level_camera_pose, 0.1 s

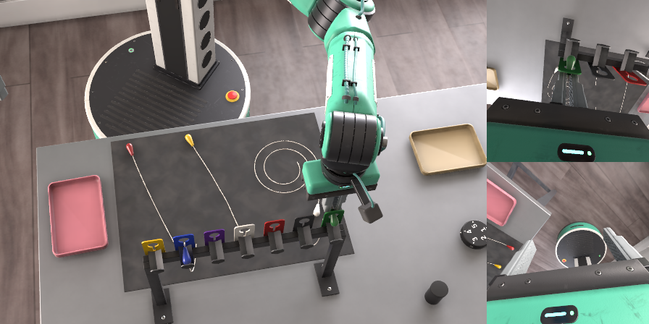R -508 1009 763, 0 100 0, -88 0 48, 110. L 161 970 481, 0 100 0, -98 0 -18, 6. Camera 1225, 1 87 50, 100 -1 0
R373752441500600500412500548110 L540742370500600500402500482006

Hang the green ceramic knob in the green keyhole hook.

L540744369500600500402500482007
